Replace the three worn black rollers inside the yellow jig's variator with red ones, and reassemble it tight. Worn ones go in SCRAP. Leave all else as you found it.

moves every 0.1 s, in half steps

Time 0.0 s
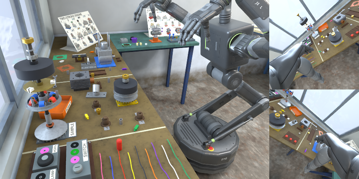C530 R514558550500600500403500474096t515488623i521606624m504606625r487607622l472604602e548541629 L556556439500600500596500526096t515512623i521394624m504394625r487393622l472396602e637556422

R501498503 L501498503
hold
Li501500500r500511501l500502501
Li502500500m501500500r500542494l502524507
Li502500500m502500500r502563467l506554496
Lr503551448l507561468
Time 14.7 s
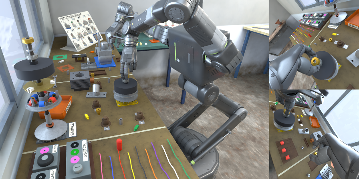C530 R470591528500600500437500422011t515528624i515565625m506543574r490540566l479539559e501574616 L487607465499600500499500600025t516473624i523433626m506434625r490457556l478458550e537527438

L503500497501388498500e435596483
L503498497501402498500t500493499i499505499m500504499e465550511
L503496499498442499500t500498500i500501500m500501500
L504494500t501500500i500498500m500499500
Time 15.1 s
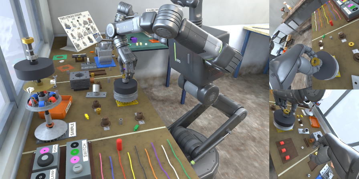C530 R470592528500600500437500422011t515528624i515565625m506543574r490540566l479539559e501575616 L487607465500600500441500581026t515475625i523433626m506434625r490457556l478458550e529539438

Lt500501500i500498500m500498500
Lt500501500i500497500m500497500
Lt500502500i500497500m500497500
Lt499505499i500495500m500495500r500501502l500501502
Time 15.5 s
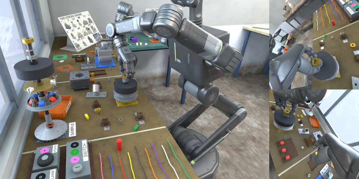C530 R470591528500600500437500422011t515528624i515565625m506543574r490540566l479539559e501575616 L488607465500600500440500580031t516477625i524430626m506431625r490457556l478458550e529539438

Lr500501504l500501503
Lt499503500m500497500r500503505l501502506
Lr500501506l500501504
L503500499500528500500l500500502e496512485
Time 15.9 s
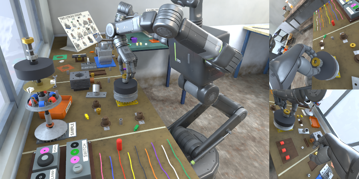C530 R470592528500600500437500422011t515528624i515565625m506543574r490540566l479539559e501575616 L487607465500600500440500580040t515481624i524426626m506427625r490460561l478460556e529539438

L503500499500574500500r500499503l500500502e496526455
L503498499502608501500r500500502e495540430
L501496498502622501500r500500502
L501496498502622501500l501500502e534474447
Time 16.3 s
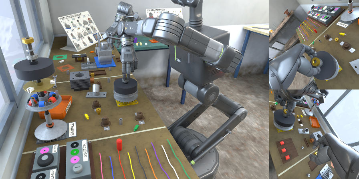C530 R470591528500600500437500422011t515528624i515565625m506543574r490540566l479539559e501574616 L487607465500600501498499600040t515481625i524426626m506427625r490459565l478460558e529544426

L503498499499622502500
L504496500499622502500
L504496500500624500500l500501501
L503498497500622500500
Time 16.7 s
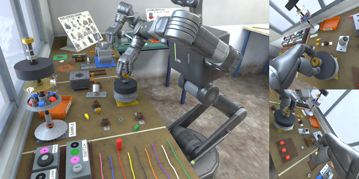C530 R470591528500600500437500422011t515528624i515565625m506543574r490540566l479539559e501575616 L487607465500600500573500569040t515481625i524426626m506426625r490459566l479461559e538540412

L502500496500622500500
L503500499500620500500e555546406
L503498499500618500500
L503496499502610501500
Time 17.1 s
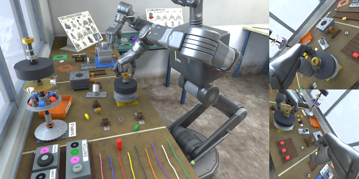C530 R470591528500600500437500422011t515528624i515565625m506543574r490540566l479539559e502574617 L488607465501600499600499494040t515481625i524426626m506426625r490459566l478461560e549549393

L501500498502602501500
L499500497502596501500
L499498497503594499500
L501498498503596499500e476588494
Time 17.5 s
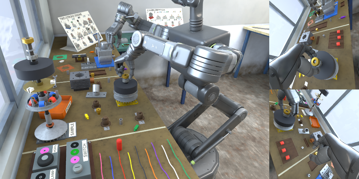C530 R470592528500600500437500422011t515528624i515565625m506543574r490540566l479539559e502574617 L487607465500600500574499433040t515481625i524426626m506426625r490459566l478461560e552560386

L503498499500598500500
L503500499500606500500
L503496499499614502500
L502498501502620501500
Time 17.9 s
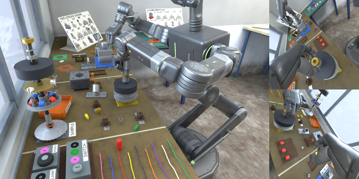C530 R470591528500600500437500422011t515528624i515565625m506543574r490540566l479539559e501575617 L487607464501600499514499401040t515481625i524426626m506426625r490459566l478461560e543574390

L502500501502622501500
L503500499500624500500e426500590
L503500499499626502500e436464594
L503496499499624502500e449436593
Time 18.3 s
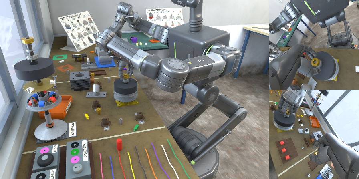C530 R470592528500600500437500422011t515528624i515565625m506543574r490540566l479539559e501574617 L487607465500600501436501424040t515481625i524426626m506426625r490459566l478461560e530575406

L503496499497622501500t500496500i500504500m500503500e459424596
L503498499497618501500t500494500i500506500m500505500e471406598
L503498499497612501500t500494500i500506500e489390597
Re502498501 L502496496499612502500t500495500i500506500m500505500e503388595
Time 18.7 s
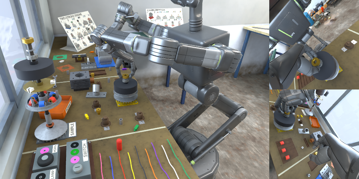C530 R470591528500600500437500422011t515528624i515565625m506543574r490540566l479539559e501574617 L487607465500600500400500492030t515476625i524431626m506431625r490459566l478461560e524558424

L503496497499614502500t500499500i500506500m500505500e507416579
Re502500501 L503498499500586500500i500506499m500505500e507454551
L503498499500542500500t499496499i500503499m500501500
Lt499489498i499504499m500501499r500500499l500499499
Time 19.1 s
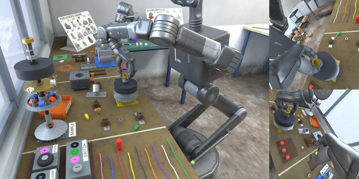C530 R470591528500600500437500422011t515528624i515565625m506543574r490540566l479539559e501574616 L488607465501600500412501547027t516477625i524435626m506434626r490459566l478461560e526546434

Lt500484496i499506498m500504498r500500497l501500497
Lt501482496i499508498m500506498l501499497
L503498499499482502500m500507498r500500497
L503498499499440502500t501484496i499509498r500500497l501500497e494526478
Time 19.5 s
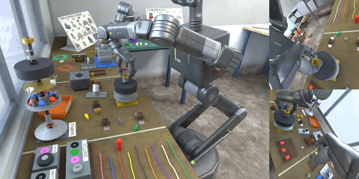C530 R470592528500600500437500422011t515528624i515565625m506543574r490540566l479539559e502574617 L487607465500600500410500544025t515474625i524435626m506434625r490459563l479460557e526546434

L503498499500400500500l500500498e491554450
L503498499501380498500m500507497r500500497l500500498e496574424
L503498497500378500500i498509497r500500497l500500498
L503498497500376500500
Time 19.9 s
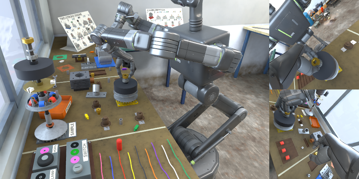C530 R470591527500600500437500422011t515528624i515565625m506543574r490540566l479539559e501574617 L487607465500600500404500473024t515474625i525435626m507434625r490459559l479460554e526557421

L503498499500376500500t503484496r500499497l500499498e546514402
L503498499500374500500e556524395
L503498499499376502500
L503496497499376502500r499499499l500499499
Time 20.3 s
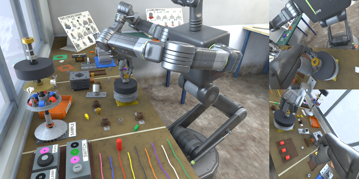C530 R470591528500600500437500422011t515528624i515565625m506543574r490540566l479539559e502574617 L487607465501600499456500410024t515474625i524435626m507434625r490459557l478459552e536560401

L503496497501376503500e583458427
L503498499501378503500
L503498499501382503500e577408478
L503498499501392503500
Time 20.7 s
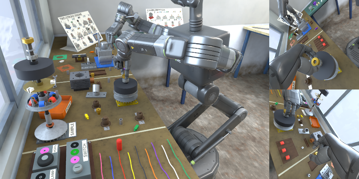C530 R470591528500600500437500422011t515528624i515565625m506543574r490540566l479539559e502574617 L487607465501600500535499407025t515474625i524435626m507434625r490458556l478459551e551549391

L504496500499402502500e554372547
L504498500500408500500e543356592
L504498502500408500500
L504498500500410500500t504484496r500499499
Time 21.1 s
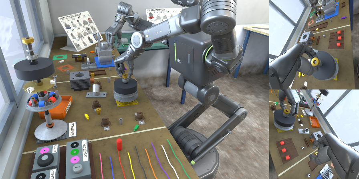C530 R470591527500600500437500422011t515528624i515565625m506543574r490540566l479539559e502574617 L487607465501600501585500447024t515474625i524435625m507434625r490458556l478459551e560522407

L504498500497424501500e533384712
L503496497497438501500
L505498498498448499500e514468608
L503498497500450500500e503490549
